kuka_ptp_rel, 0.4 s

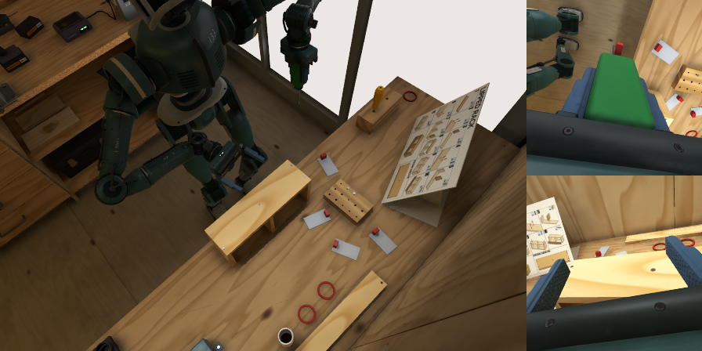R joints 63 50 -104 135 -36 -78 -78, 452 -114 222, 97 22 -5, 22 -98 -4, 110. L joints 124 56 -101 123 -64 95 -23, 347 209 329, 0 1 -100, 100 1 0, 42. Torso joints 443. Base. Camera 912 -389 1147, -40 28 -87, 68 73 -8

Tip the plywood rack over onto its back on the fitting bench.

R: PTP_REL {A1 -3.55, A2 -2.19, A3 -0.90, A4 0.71, A5 2.04, A6 -11.51, A7 -1.87}
L: PTP_REL {A1 -0.04, A2 0.02, A3 -0.03, A4 0.03, A5 -0.05, A6 -0.04, A7 -0.01}
L: GRIP(31.6)
